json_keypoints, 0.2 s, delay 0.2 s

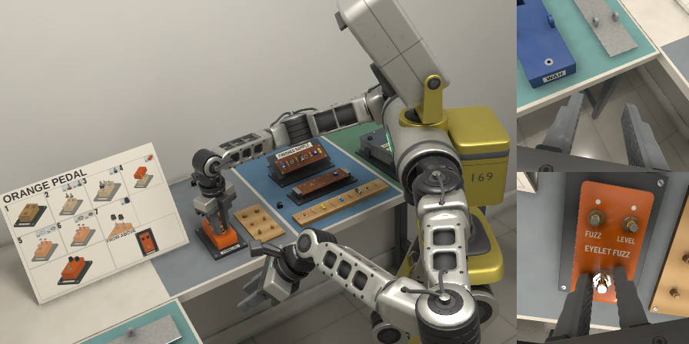R 552 -90 61, 0 0 -100, -60 -80 0, 22. L 438 277 162, 73 -10 -68, -14 -99 0, 39. Base. Camera 255 1098 982, 12 -84 -53, -99 -6 -14
{"right": {"points": [552.0, -89.8, 180.7, 564.6, -73.4, 60.6, 539.3, -107.1, 60.7]}, "left": {"points": [350.3, 289.2, 243.2, 433.8, 247.7, 162.1, 442.0, 306.5, 162.1]}, "base": [0.0, 0.0, 0.000]}

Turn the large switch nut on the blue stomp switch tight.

{"right": {"points": [551.3, -89.7, 181.1, 544.9, -70.2, 61.0, 558.3, -110.2, 61.2]}, "left": {"points": [350.2, 289.2, 243.1, 433.8, 247.7, 162.1, 441.9, 306.4, 162.1]}}
